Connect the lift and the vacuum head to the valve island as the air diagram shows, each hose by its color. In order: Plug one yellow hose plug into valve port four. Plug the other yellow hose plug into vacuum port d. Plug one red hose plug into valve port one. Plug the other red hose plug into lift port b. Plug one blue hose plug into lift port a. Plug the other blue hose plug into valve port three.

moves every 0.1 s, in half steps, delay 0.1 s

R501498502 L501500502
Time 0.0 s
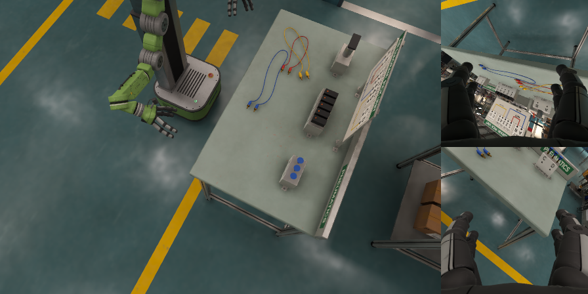C570 R444805390583553485511457410126t518426647i518574647m482574647r482426647e416793469 L528805554520571433566540563126t518574647i518426647m482426647r482574647e446794595

B502497500
B508491500
R500500500 B517481499
B525472499
B532464499
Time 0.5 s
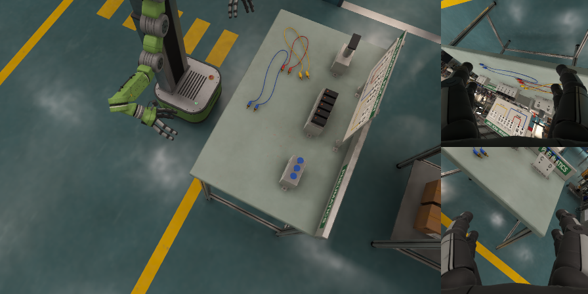C570 R444804385583553485511457411126t518426647i518574647m482574647r482426647e417793464 L529805548520571432567541563126t518574647i518426647m482426647r482574647e447794590

B537458499
B541453498
B543451498
B544451498
B542453498
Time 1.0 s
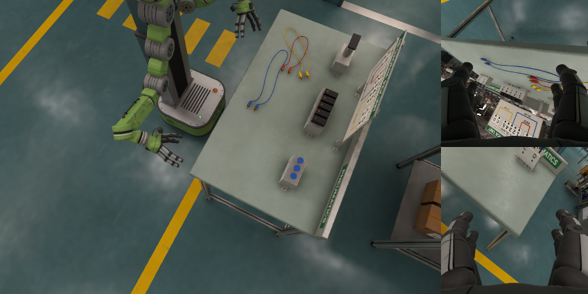C570 R452805352583553485511457410126t518426647i518574647m482574647r482426647e424793435 L537805515520571433567540563126t518574647i518426647m482426647r482574647e455794561

B538456498
B534461499
B528468499
B521477499
B512486500
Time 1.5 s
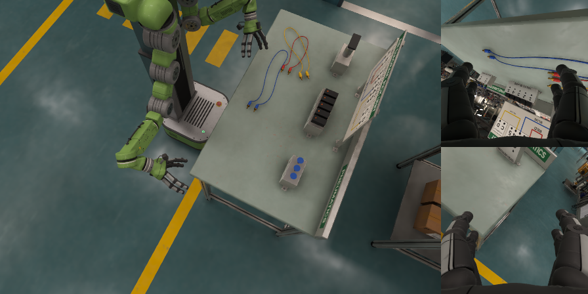C570 R458805325583553484510458410126t518426647i518574647m482574647r482426647e431793407 L544805487519572433567540562126t518574647i518426647m482426647r482574647e463794532

hold
hold
hold
hold
hold
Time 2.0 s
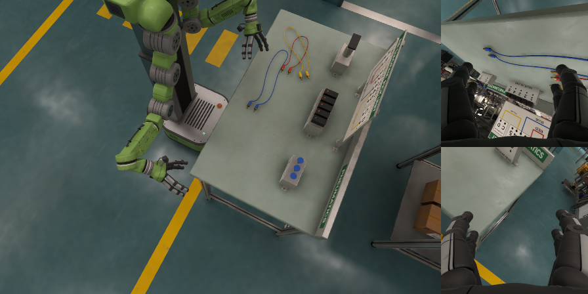C570 R458804324583553484510457410126t518426647i518574647m482574647r482426647e432793403 L545805487519571432567541562126t518574647i518426647m482426647r482574647e464794527

hold
hold
hold
hold
hold
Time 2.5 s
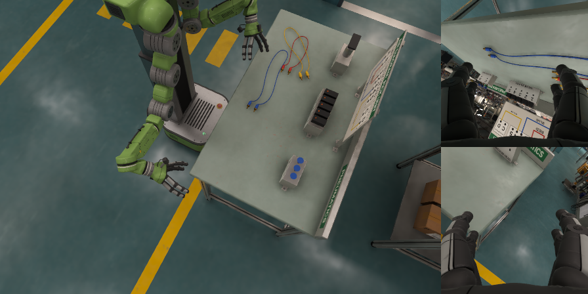C570 R459805323583553484510458410126t518426647i518574647m482574647r482426647e432793402 L545805485519571433567540562126t518574647i518426647m482426647r482574647e464794528

L513502501503496501500t500499500i500501500m500501500r500499500
L530504498507492506500t500493500i500507500m500507500r500493500
L555508496513486510500t500488500i500512500m500512500r500488500
L578512495517480514500t500489500i500511500m500511500r500489500
L597514493522474521500t500491500i500511500m500511500r500489500
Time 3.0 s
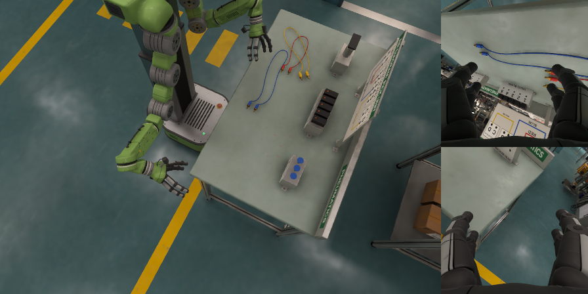C570 R458805323583553484510457410126t518426647i518574647m482574647r482426647e432793403 L553807485520577439560539570113t518565647i518435647m482435647r482565647e471795529

L610512492525468528500t500494500i500511500m500511500r500489500
L610510492525466533500t500495500i500511500m500511500r500489500
L603508492524464535500t500495500i500511500m500511500r500489500
L593506495523464538500t500493500i500511500m500511500r500489500
L585502496519464540500t500492500i500511500m500511500r500489500
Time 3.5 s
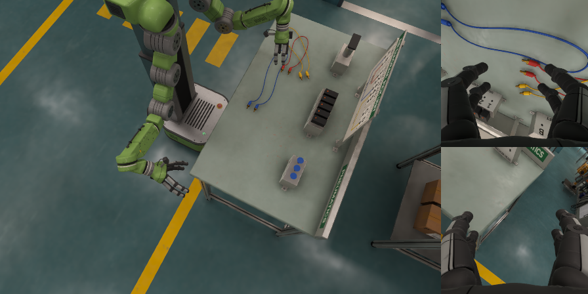C570 R459805323583553484510457410126t518426647i518574647m482574647r482426647e432793403 L581810483509592462525535590087t518554647i518452647m482452647r482548647e506791524

L578500499513462540500t500492500i500512500m500512500r500488500
Re500502500 L570500500508462540500t500492500i500512500m500512500r500488500e594420481
Re500504500 L560500503504460540500t500491500i500512500m500512500r500488500e584416488
L553498506501458539500t500491500i500512500m500512500r500488500
L546498506498456536500t500489500i500513500m500513500r500487500
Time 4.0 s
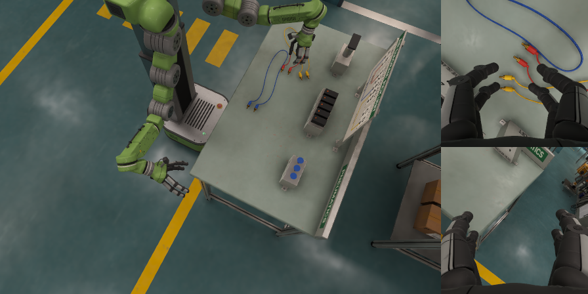C570 R459805323583553484510457410126t518426647i518574647m482574647r482426647e432793403 L599811482484594470481527594056t518541647i518469647m482469647r482531647e533771518

L541496509495454535500t500488500i500511500m500511500r500489500
L531496511494452531500t500487500i500506500m500506500r500494500
L524494511494450527500t500487500i500504500m500504500r500496500
L516492513492448523500t500495499i500508498m500508498r500492498
L508490514493446518500t500485494i500525490m500525490r500475490
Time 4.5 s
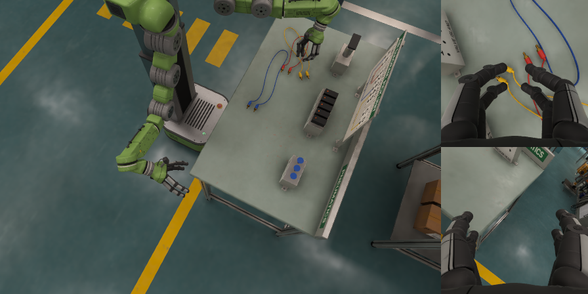C570 R459805323583553484510457410126t518426647i518574647m482574647r482426647e432793402 L608810484473586456436518575025t518522647i518481647m482481647r482519647e548759520

L499492513494446516500t500498499i500502499m500502499r500498499
L497490514494446516500t500488496i500511495m500511495r500489495
L491488515495444513500t500503503i500487505m500489504r500511504
L487488514497444512500
L483490516498444510500t500506503e436526512
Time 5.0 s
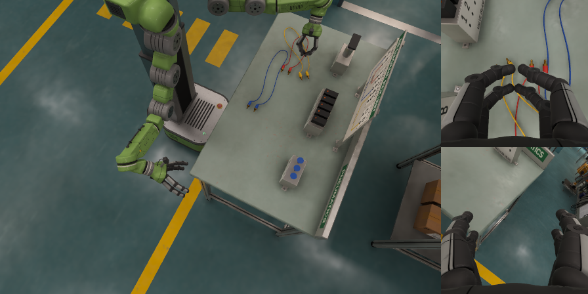C570 R459805323583553484510457410126t518426647i518574647m482574647r482426647e432793402 L608807487488580441406510533008t518514645i518490644m482490644r482510644e540761526

L481490517496444511500i500495501m500495501r500505501e432528510
L477494518495448509500e432528510
Re500498500 L476496521495456509500e438526507
L481502521494466507500
L492508521493476505500
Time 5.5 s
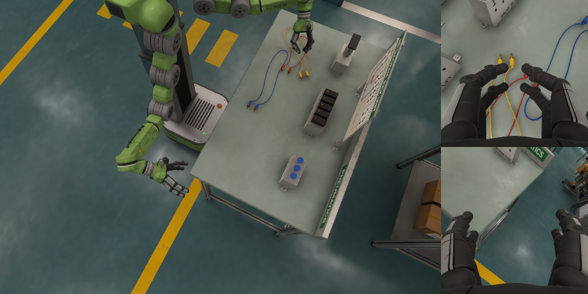C570 R459805323583553484510457410126t518426647i518574647m482574647r482426647e432794402 L603805491510578438401502487020t518518647i518482647m482482646r482518646e523768528

L500514515496488502500
L507512510498496501500
hold
L502502504
hold
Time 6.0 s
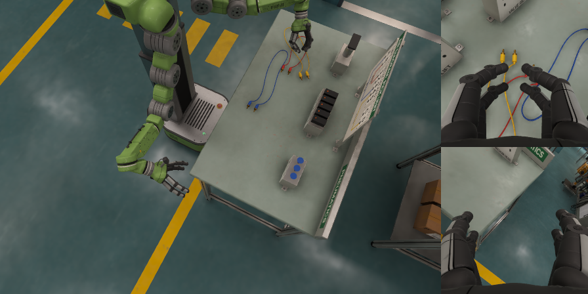C570 R459805323583553484510457410126t518426647i518574647m482574647r482426647e432793402 L604808493514576437402500479020t518518647i518482647m482482646r482518646e519770529

hold
hold
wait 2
L499498503
hold
hold
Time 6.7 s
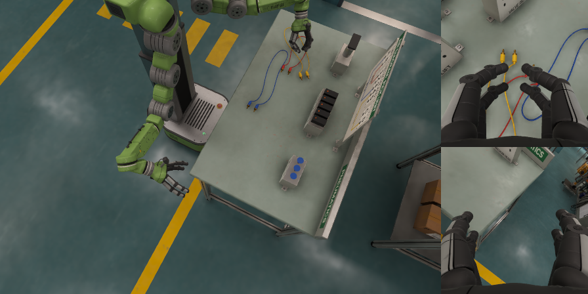C570 R459805323583553484510457410126t518426647i518574647m482574647r482426647e432793402 L604808493514576437402500479020t518518647i518482647m482482646r482518646e519770529

hold
L501506497
L502514490
L504524479
L506534469
L508544457500502500500
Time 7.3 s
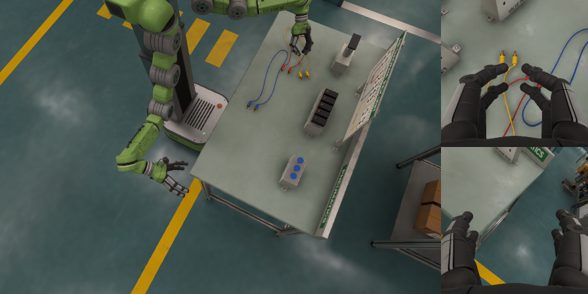C570 R459805323583553484510457410126t518426647i518574647m482574647r482426647e432793402 L605811490513576437402500479020t518518647i518482647m482482646r482518646e520771529

L509550455
L509550455
L509546459499500498500
L506540469
L504534479
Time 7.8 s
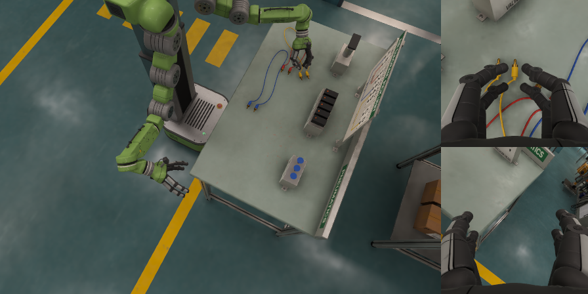C570 R459805323583553484510457410126t518426647i518574647m482574647r482426647e432793402 L607824478512577437402500480020t518518647i518482647m482482646r482518646e523775525

L503526486
L501522491
L500518496
L501514497
L500510500
